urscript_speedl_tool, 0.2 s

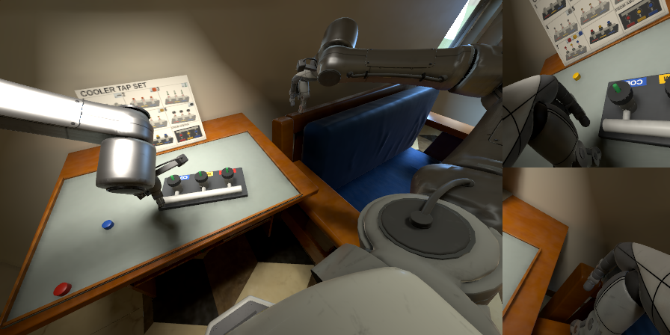R 168 275 602, 0 100 0, -24 0 97, 29, tips 14 20 134, 17 82 135, 7 47 80, -11 43 71. L -269 397 281, 0 100 1, 74 0 -67, 19, tips 15 -26 134, 16 -75 135, 7 -47 79, -11 -43 71. Base. Camera 503, 0 70 71, 100 0 0

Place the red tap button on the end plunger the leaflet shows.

speedl(in_tool([0.000, 0.000, 0.000, 0.00, 0.00, 0.00]), a=5) # right
rq_move(185) # right
set_thumb([0.000, 0.000, 0.000]) # right
set_index([0.000, 0.000, 0.000]) # right
set_middle([0.000, 0.000, 0.000]) # right
set_ring([0.000, 0.000, 0.000]) # right
speedl(in_tool([-0.184, -0.005, 0.026, -0.02, 0.02, -0.71]), a=5) # left
rq_move(205) # left
set_thumb([-0.002, 0.050, 0.010]) # left
set_index([-0.002, -0.041, 0.012]) # left
set_middle([0.000, 0.000, 0.016]) # left
set_ring([0.000, 0.000, 0.012]) # left
set_base([0.000, 0.000, 0.00])
